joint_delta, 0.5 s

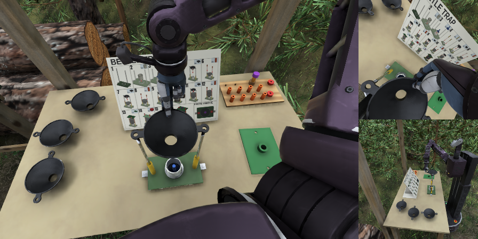R joints 135 37 -130 126 117 -64 87, 344 -91 305, -59 18 -79, 75 -23 -62, 0, tips 12 36 104, 20 44 105, 5 45 105, -8 36 47, -18 35 42. Torso joints 666. Base. Camera 116 -28 634, 51 -20 -84, -37 -93 0

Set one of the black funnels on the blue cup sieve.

R461506513509460502531500t509538473i493478487m498478485r500500500l500500500 B500500500
